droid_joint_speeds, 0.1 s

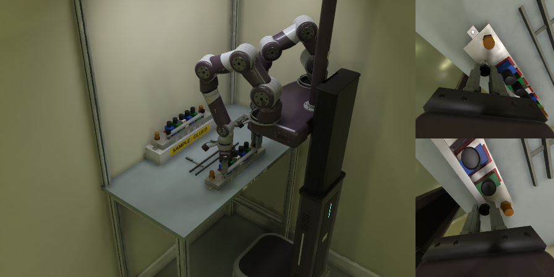R joints -45 22 86 72 40 1 116, 225 -23 78, -1 0 -100, 93 -36 -1, 24. L joints 15 38 64 102 -1 -24 -155, 224 232 79, 1 0 -100, 64 -77 1, 23. Torso joints 934. Base. Camera -790 1575 1382, 53 -64 -56, -77 -64 0

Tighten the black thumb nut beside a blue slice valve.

[-0.04, 0.16, -0.26, 0.18, -0.88, -0.08, -1.00, 0.58, 0.00, 0.00, -0.01, 0.00, 0.00, 0.01, 1.93, 0.59, 0.000, 0.000, 0.000, 0.00]
